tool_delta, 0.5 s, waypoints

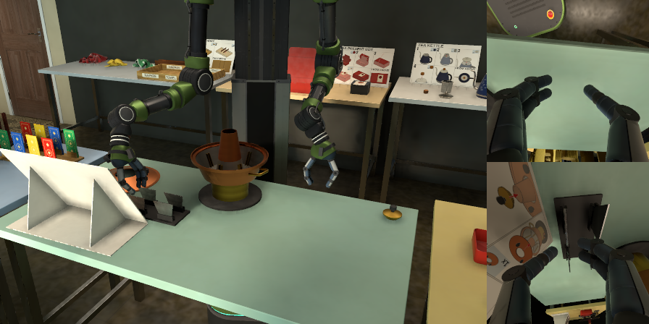R -361 626 1251, 31 95 -6, 38 -7 92, 30, tips 0 -24 145, 12 22 146, -12 23 146. L 273 673 1374, -9 97 -21, 91 0 -41, 48, tips 0 33 146, 12 -32 146, -12 -32 147. Base. Camera 736, 0 40 92, 100 1 0

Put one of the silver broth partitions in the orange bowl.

R504500507500501501501t500500500i500500500m500500500 L500500500500500500499t500500500i500500500m500500500 B500500500
